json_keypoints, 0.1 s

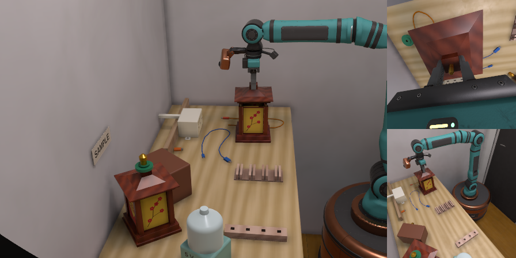R 595 -219 1036, -1 0 -100, 21 98 0, 33. Camera 984 1448 1723, -7 -88 -46, -99 10 -5
{"arm": {"points": [596.5, -219.5, 1155.6, 589.8, -245.2, 1035.6, 601.1, -193.0, 1035.7]}}

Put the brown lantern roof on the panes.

{"arm": {"points": [596.2, -218.9, 1154.3, 593.0, -228.4, 1034.3, 597.3, -208.5, 1034.3]}}
